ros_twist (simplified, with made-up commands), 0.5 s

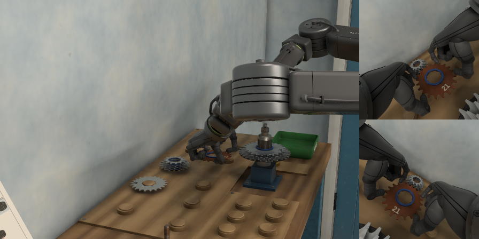R 542 -29 44, 0 26 -97, 100 2 0, 27, tips 10 13 90, 13 69 92, 5 37 57, -8 35 51, -17 33 47. L 547 44 44, -4 -26 -96, -98 18 -1, 27, tips 13 -12 91, 13 -66 91, 5 -37 62, -8 -34 55, -18 -33 50. Base. Camera 155 1147 498, 37 -88 -28, -92 -39 -1

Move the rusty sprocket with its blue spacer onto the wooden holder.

right_twist: {linear: {x: 0.002, y: 0.000, z: -0.068}, angular: {x: 0.00, y: 0.03, z: 0.00}}
right_gripper: {position: 0.013}
right_thumb: {thumb_x: 0.000, thumb_y: 0.000, thumb_z: 0.000}
right_index: {index_x: 0.000, index_y: 0.000, index_z: 0.000}
right_middle: {middle_x: 0.000, middle_y: 0.000, middle_z: 0.000}
right_ring: {ring_x: 0.000, ring_y: 0.000, ring_z: 0.000}
right_little: {little_x: 0.000, little_y: 0.000, little_z: 0.000}
left_twist: {linear: {x: 0.002, y: -0.001, z: -0.068}, angular: {x: 0.00, y: 0.03, z: -0.01}}
left_gripper: {position: 0.023}
left_thumb: {thumb_x: -0.002, thumb_y: 0.000, thumb_z: -0.002}
left_index: {index_x: 0.000, index_y: 0.000, index_z: 0.000}
left_middle: {middle_x: 0.000, middle_y: 0.000, middle_z: 0.000}
left_ring: {ring_x: 0.000, ring_y: 0.000, ring_z: 0.000}
left_little: {little_x: 0.000, little_y: 0.000, little_z: 0.000}
cmd_vel: {linear: {x: 0.000, y: 0.000}, angular: {z: 0.000}}
